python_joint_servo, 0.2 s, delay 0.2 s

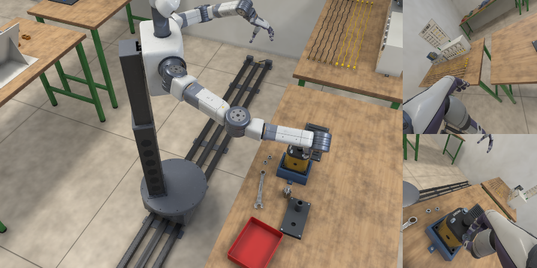R joints 77 53 -71 31 115 -93 -98, 584 -529 180, 1 0 -100, 27 96 0, 4, tips 16 34 124, 16 61 125, 7 45 63, -10 42 56, -22 42 51. L joints 69 45 -52 108 52 -93 49, 591 206 297, 0 0 -100, -100 0 0, 96, tips 15 12 123, 21 -106 124, 4 -106 125, -13 -107 122, -28 -104 102. Torso joints 815. Base. Camera 10 -1438 1372, 9 68 -73, 99 -17 -3
right.servo_j([1.340, 0.933, -1.232, 0.533, 2.014, -1.617, -1.716])
right.gripper.move(0.004)
right.move_thumb(0.016, 0.034, 0.124)
right.move_index(0.016, 0.061, 0.125)
right.move_middle(0.007, 0.045, 0.063)
right.move_ring(-0.010, 0.042, 0.056)
right.move_little(-0.022, 0.042, 0.051)
left.servo_j([1.208, 0.777, -0.916, 1.888, 0.902, -1.620, 0.859])
left.gripper.move(0.096)
left.move_thumb(0.015, 0.012, 0.123)
left.move_index(0.021, -0.106, 0.124)
left.move_middle(0.004, -0.106, 0.125)
left.move_ring(-0.013, -0.107, 0.122)
left.move_little(-0.028, -0.104, 0.102)
torso.move(0.815)
base.move(0.000, 0.000, 0.000)

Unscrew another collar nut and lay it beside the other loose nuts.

right.servo_j([1.341, 0.930, -1.233, 0.532, 2.009, -1.613, -1.696])
right.gripper.move(0.000)
right.move_thumb(0.015, 0.046, 0.120)
right.move_index(0.018, 0.048, 0.121)
right.move_ring(-0.010, 0.043, 0.056)
left.servo_j([1.208, 0.776, -0.916, 1.886, 0.902, -1.620, 0.858])
